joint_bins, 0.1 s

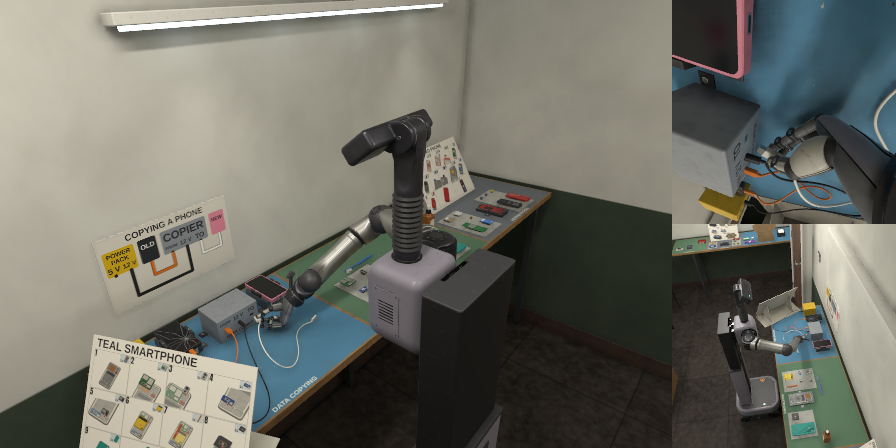R joints 89 28 58 97 45 11 54, 529 97 49, 55 83 -6, -14 3 -99, 3, tips 12 29 104, 21 43 106, 6 46 105, -8 36 47. Torso joints 812. Base. Camera -445 719 917, 63 -64 -44, -73 -68 -5

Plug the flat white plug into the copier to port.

128 128 127 126 126 125 126 0 128 128 128 128 128 128 128 128 128 128 128 128 128 128 128 128
